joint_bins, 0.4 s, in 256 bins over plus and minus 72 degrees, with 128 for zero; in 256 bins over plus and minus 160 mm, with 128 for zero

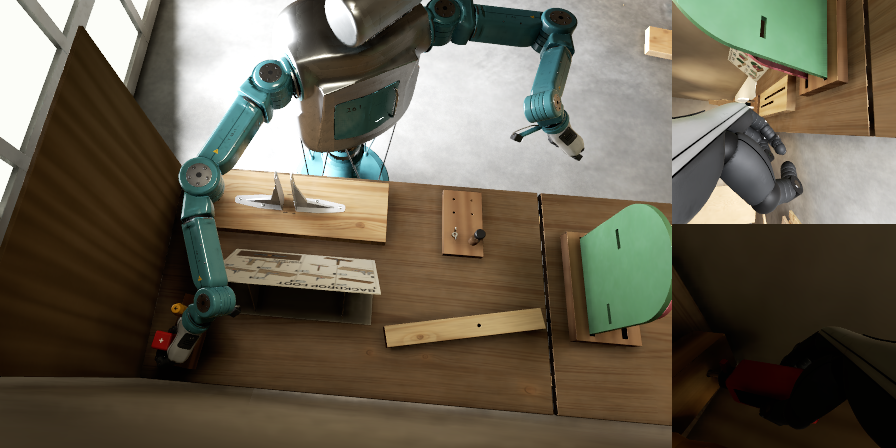R joints 96 61 -96 51 38 -70 28, 521 -728 178, -41 -56 -72, 79 -61 3, 36, tips 16 19 124, 20 70 125, 5 71 125. L joints 93 65 -77 115 45 -107 50, 488 429 228, -19 46 -87, -93 -37 0, 5, tips 18 -33 106, 18 -62 107, 6 -44 74. Torso joints 289. Base. Camera 767 -396 1294, -30 15 -94, 42 91 1

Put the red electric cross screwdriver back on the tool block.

128 128 128 128 128 128 128 110 128 105 133 129 143 132 127 137 130 128 128 128 128 128 128 128 14 128 128 128 128 128 128 128 128 128 128 128 128 128
